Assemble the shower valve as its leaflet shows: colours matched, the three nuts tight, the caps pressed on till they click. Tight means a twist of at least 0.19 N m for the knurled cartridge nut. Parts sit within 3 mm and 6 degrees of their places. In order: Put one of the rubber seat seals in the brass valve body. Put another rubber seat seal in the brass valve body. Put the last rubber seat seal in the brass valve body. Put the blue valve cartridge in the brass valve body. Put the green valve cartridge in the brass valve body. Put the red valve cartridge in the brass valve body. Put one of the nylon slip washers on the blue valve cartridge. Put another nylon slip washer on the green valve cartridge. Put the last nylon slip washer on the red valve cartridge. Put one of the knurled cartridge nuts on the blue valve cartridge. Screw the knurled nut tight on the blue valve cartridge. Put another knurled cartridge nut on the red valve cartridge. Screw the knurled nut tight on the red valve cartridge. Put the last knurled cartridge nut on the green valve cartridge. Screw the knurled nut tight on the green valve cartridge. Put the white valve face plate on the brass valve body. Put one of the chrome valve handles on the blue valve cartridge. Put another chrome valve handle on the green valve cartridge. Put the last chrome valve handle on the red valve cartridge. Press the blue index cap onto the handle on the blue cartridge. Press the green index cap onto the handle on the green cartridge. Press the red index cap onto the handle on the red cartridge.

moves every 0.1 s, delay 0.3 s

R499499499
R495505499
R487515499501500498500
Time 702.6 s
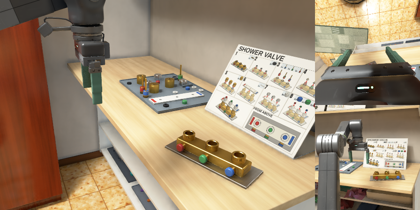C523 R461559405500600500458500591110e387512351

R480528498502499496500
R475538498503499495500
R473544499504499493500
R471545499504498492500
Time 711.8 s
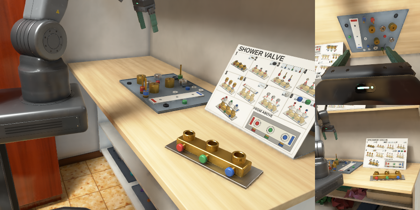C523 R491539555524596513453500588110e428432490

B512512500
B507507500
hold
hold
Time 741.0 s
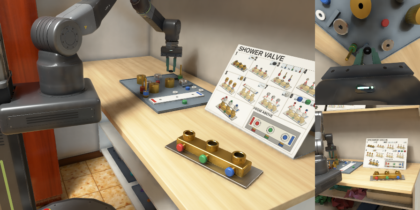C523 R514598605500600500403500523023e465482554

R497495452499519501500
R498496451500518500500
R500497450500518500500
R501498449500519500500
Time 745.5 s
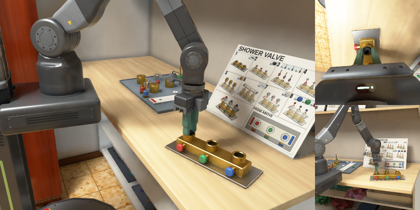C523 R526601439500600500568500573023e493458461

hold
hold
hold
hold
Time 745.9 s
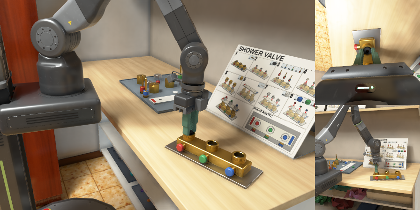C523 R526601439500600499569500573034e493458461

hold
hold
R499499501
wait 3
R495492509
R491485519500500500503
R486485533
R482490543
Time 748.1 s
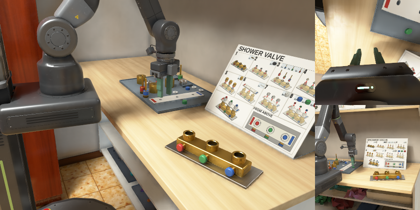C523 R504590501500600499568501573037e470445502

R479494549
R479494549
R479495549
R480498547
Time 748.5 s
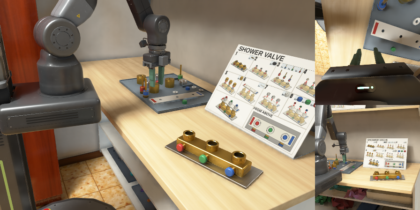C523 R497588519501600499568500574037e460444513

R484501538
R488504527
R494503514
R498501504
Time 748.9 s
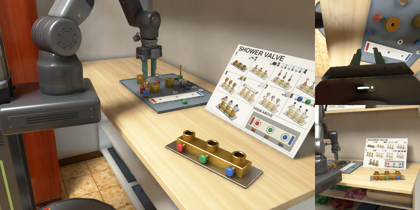C523 R489587540501600499568500574037e453445521

hold
hold
hold
hold
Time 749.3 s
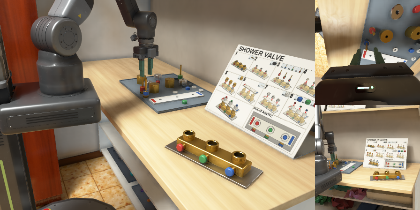C523 R486588545500600499568500573037e452446524

R501500498
hold
hold
hold
R498511498501500500500
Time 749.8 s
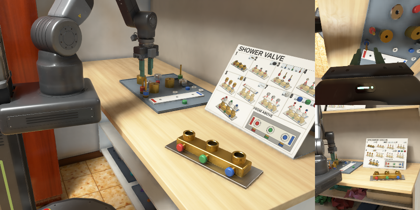C523 R487588545500600499568500574037e452446524

R497525497501499501500
R498537497
R500541498
R500536499
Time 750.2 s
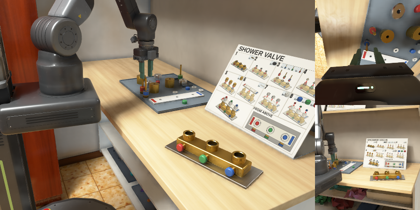C523 R486593545500600500567500574037e455449527

R499525499
R499512499
hold
hold
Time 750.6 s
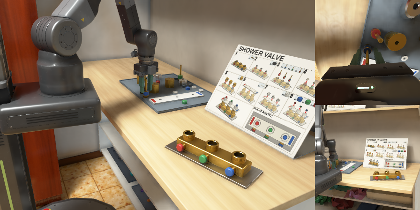C523 R486608545499600500567500574037e462460538

R499499499500500500479
hold
hold
hold
hold
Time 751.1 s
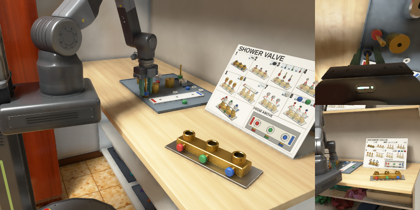C523 R486609545499600500567500574037e463461538

hold
hold
R500499499500500500490
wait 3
R503488493
R507478485
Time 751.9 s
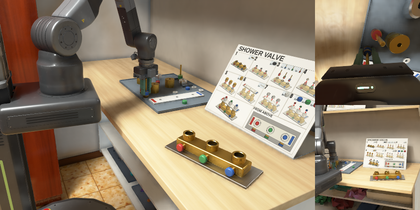C523 R486609545499600500567500574024e463461538

R515478471
R522483459
R526488453
R526491451
R526493451
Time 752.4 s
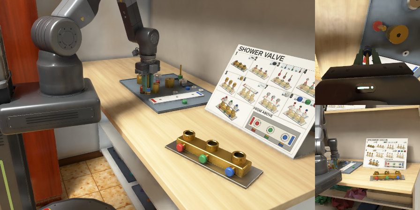C523 R491602536499600500567500574024e466454527

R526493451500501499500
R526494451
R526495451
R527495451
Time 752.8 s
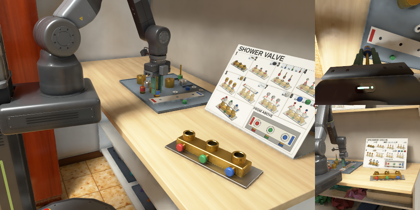C523 R502598515499600501567500574024e474451512

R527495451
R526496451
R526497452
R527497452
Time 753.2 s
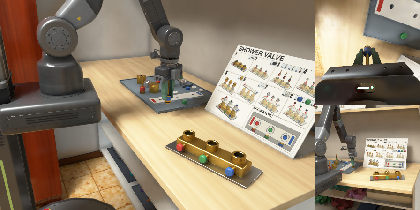C523 R513596494499600501568500574018e482451496

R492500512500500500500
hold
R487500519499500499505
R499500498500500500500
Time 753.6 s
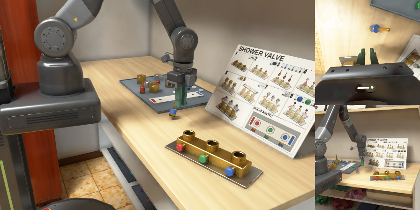C523 R520596479499600502568499573014e485451488

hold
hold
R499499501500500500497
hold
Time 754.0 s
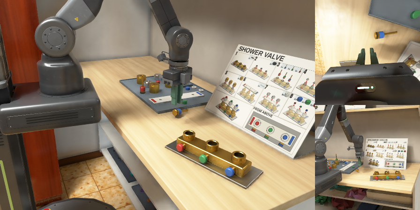C523 R518596483500600501568499574019e484451491

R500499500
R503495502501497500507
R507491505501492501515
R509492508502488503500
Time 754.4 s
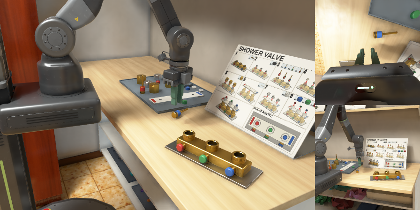C523 R518595484499600501568500574017e484451491

R509496509504485505500
R508499509504484507485
R506500509504483508508
R504500509504484508500
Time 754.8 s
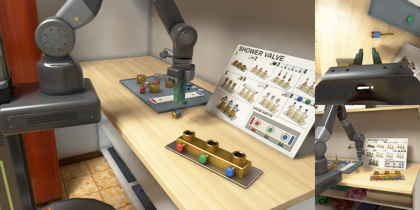C523 R521593486496600503557499582032e484451490

R503500508503484508500
R501500507502484508500
R500500507502485509500
R499500506502485509500
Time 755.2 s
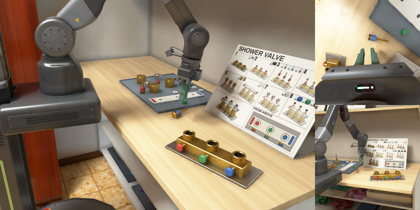C523 R524593490483598507536499593019e488455491

R499501506501484509500
R498501506500484509500
R497501505500485509500
R497501504500485509500
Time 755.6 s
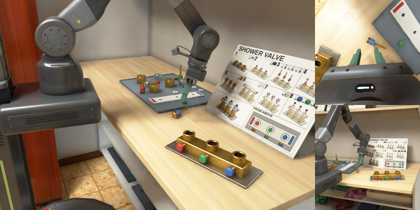C523 R525593493469595505513499599040e493460494

R497501504499484509500
R496502504498484509500
R496502504498484509500
R496502503497484508500
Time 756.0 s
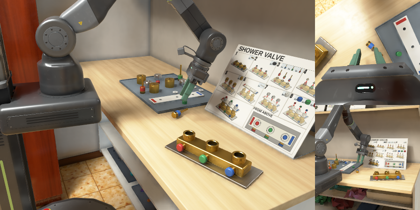C523 R524594495455589494486499599040e497465498

R495503502497484508500
R495503502497484508500
R496504502496484507500
R496505502496484506500
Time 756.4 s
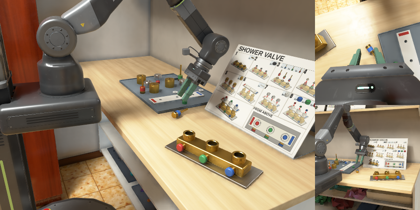C523 R522595497447582479463499593040e499471505

R495506501496484506500
R495507500496483505500
R495508500496483504500
R496509500497486502500
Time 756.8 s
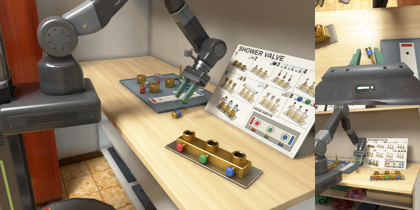C523 R521597497446576464444499583040e500477513

R497509500498490501500
R498505499499494500500
R499501500500498500500
hold
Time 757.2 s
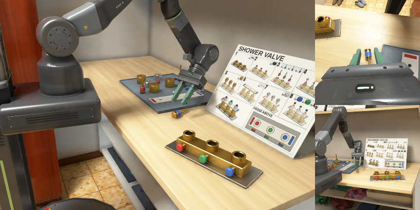C523 R519601498452571449427500568040e500481520

hold
R499500499
hold
hold
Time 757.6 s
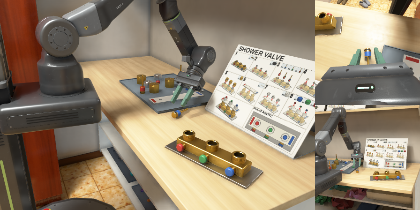C523 R519602498453571447425499566040e500482520

R498500499
hold
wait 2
R500508500
R501516499
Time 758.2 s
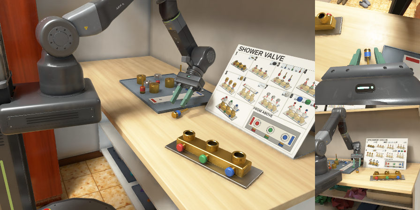C523 R519602498453571447425500566040e500482520

R500519499
R500516499
R500515499
R500513500
R499508500
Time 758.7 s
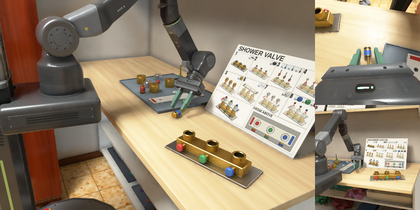C523 R519609497453570447425499566040e502487522

hold
hold
R499499499500500499477
hold
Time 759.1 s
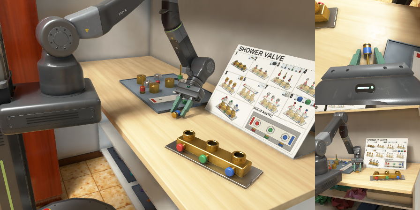C523 R519613498453570447425500566040e504491522

hold
hold
hold
hold
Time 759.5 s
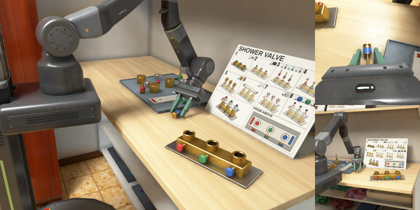C523 R519613497454571447425500566040e503490522

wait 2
R500499500500500500490
R500497500
R499486499
R499473499
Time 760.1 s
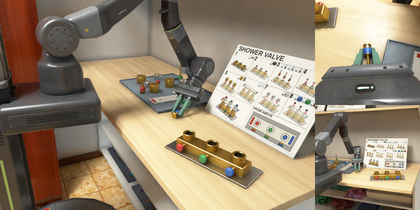C523 R519613498454571447425500566024e503490522

R500469497502496499500
R502474496503492498500
R503485495506489496500
R503496496509487494500
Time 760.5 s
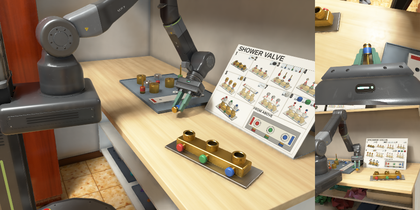C523 R519604497455572447423500564024e500482520

R502500496511488493500
R503501497513489493500
R503501498514489494500
R502501499514490494500
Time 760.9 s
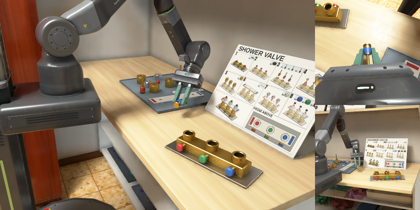C523 R521601495471581449413500550024e494473518

R502501499514491494500
R502500499515491494500
R502500500515491495500
R501500501516491496500
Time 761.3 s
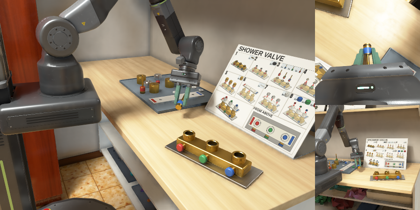C523 R522602495486592464407500536024e491465512

R501500501516492497500
R501499501516492497500
R500498501516492497500
R500498501516492497500
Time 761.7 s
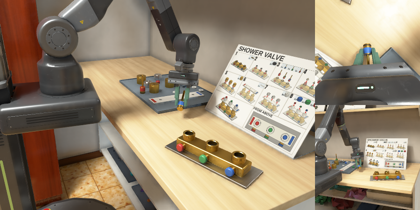C523 R523603495497599488402499522024e489460505

R500498501516492498500
R500498501516492499500
R499497501517492500500
R499497501517491500500
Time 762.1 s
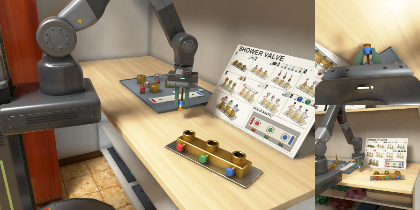C523 R524602496501599512400500510024e489457496

R499497501517491500500
R499497502516491501500
R498496501516491502500
R498496500516490502500
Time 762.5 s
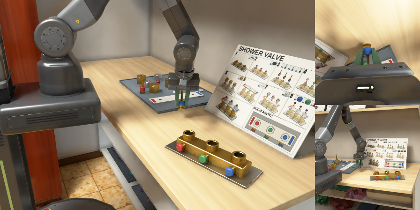C523 R524601496500594533400500499024e493458485

R498496500516490502500
R497496499516490503500
R497496498515489503500
R497497497513488503500
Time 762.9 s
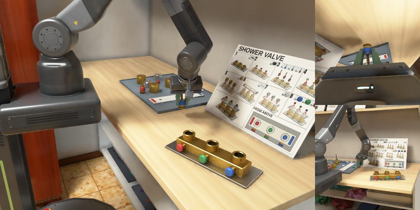C523 R523600497492584553401500485024e498462476

R497498497509489503500
R497500497505491503500
hold
R499500499501499500500
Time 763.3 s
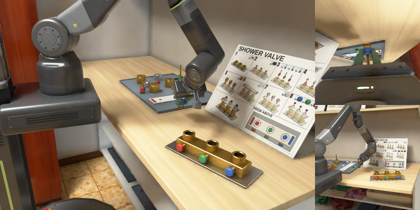C523 R523599495479572566405500469024e503469469

R499499500
hold
hold
hold
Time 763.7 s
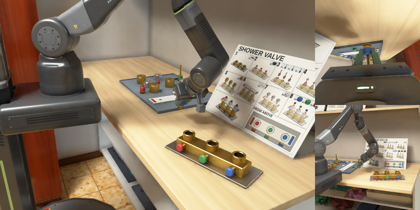C523 R522599495475570566406500465024e505470469

R499499501
R499498502
hold
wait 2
R498509500
